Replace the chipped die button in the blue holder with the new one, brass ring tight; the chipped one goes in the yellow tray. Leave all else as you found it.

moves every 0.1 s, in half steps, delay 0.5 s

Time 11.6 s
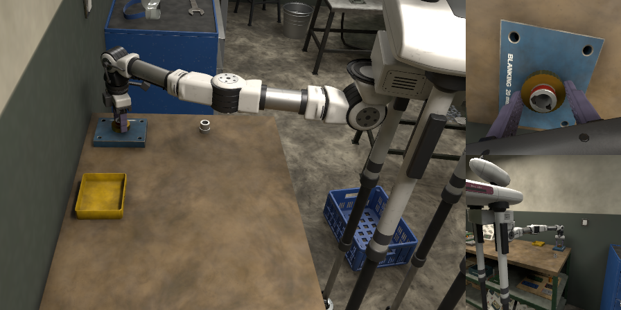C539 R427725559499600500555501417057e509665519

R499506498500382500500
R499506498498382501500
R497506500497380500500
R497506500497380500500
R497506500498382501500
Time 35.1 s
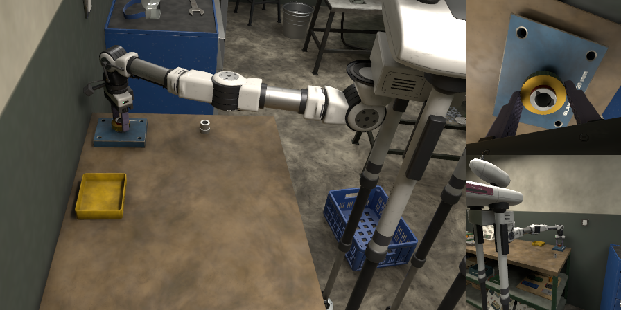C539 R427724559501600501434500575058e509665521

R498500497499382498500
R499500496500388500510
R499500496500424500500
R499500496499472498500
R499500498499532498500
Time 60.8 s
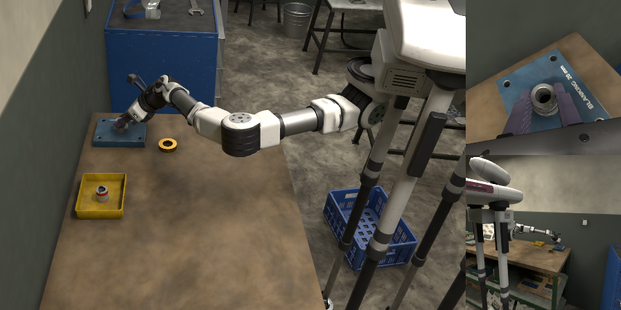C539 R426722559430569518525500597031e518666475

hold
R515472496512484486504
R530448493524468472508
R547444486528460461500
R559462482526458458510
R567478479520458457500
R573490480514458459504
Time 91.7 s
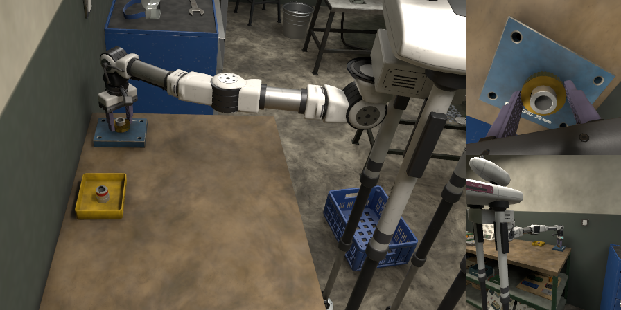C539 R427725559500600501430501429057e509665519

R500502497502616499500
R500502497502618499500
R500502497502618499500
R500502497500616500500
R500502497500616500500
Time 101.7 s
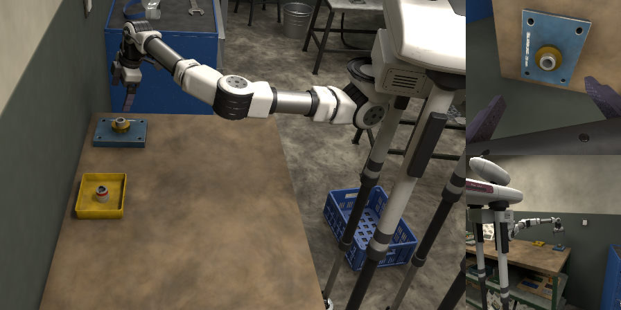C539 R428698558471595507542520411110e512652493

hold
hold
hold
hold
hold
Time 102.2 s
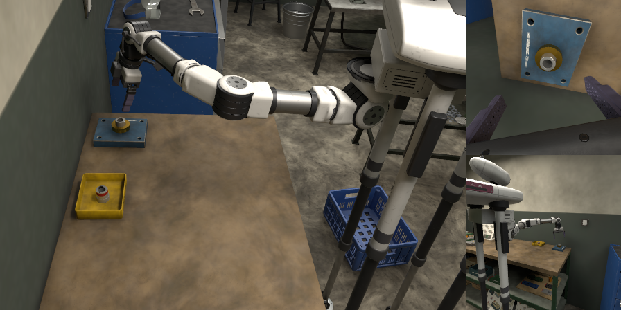C539 R428698558471595508541520411110e512652492

hold
hold
hold
hold
hold
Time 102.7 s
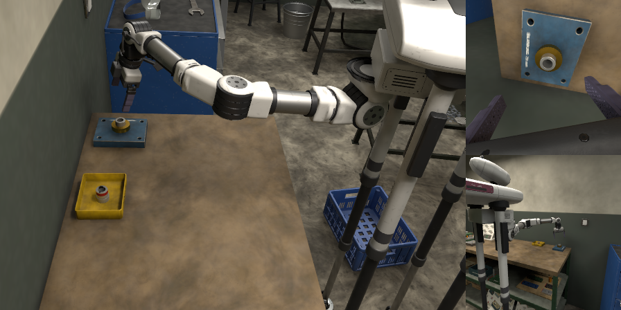C539 R428698558471595508541520411110e512652493

done
